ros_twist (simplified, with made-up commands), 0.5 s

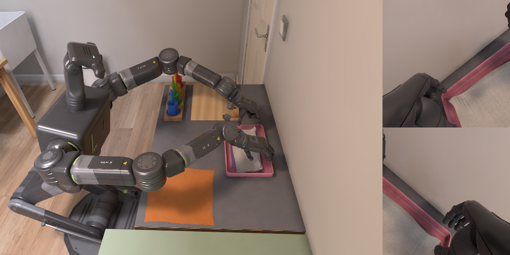R 775 25 76, 22 5 -97, 95 20 23, 43, tips 15 18 124, 21 76 125, 4 76 125, -13 77 122, -28 78 110. L 746 243 63, 9 0 -100, -99 -5 -9, 54, tips 15 2 126, 15 -90 127, 6 -44 73, -10 -40 66, -22 -39 59. Base. Camera 633 -726 891, -12 73 -67, 99 14 -4

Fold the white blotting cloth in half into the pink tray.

right_twist: {linear: {x: 0.000, y: 0.000, z: 0.000}, angular: {x: 0.00, y: 0.00, z: 0.00}}
right_gripper: {position: 0.044}
right_thumb: {thumb_x: 0.000, thumb_y: 0.000, thumb_z: 0.000}
right_index: {index_x: 0.000, index_y: 0.000, index_z: 0.000}
right_middle: {middle_x: 0.000, middle_y: 0.000, middle_z: 0.000}
right_ring: {ring_x: 0.000, ring_y: 0.000, ring_z: 0.000}
right_little: {little_x: 0.000, little_y: 0.000, little_z: 0.000}
left_twist: {linear: {x: -0.015, y: 0.005, z: -0.041}, angular: {x: -0.01, y: 0.15, z: 0.02}}
left_gripper: {position: 0.048}
left_thumb: {thumb_x: 0.000, thumb_y: -0.004, thumb_z: -0.001}
left_index: {index_x: 0.000, index_y: 0.001, index_z: -0.002}
left_middle: {middle_x: 0.000, middle_y: 0.001, middle_z: 0.001}
left_ring: {ring_x: 0.000, ring_y: 0.000, ring_z: 0.002}
left_little: {little_x: 0.000, little_y: 0.000, little_z: 0.002}
cmd_vel: {linear: {x: 0.000, y: 0.000}, angular: {z: 0.000}}
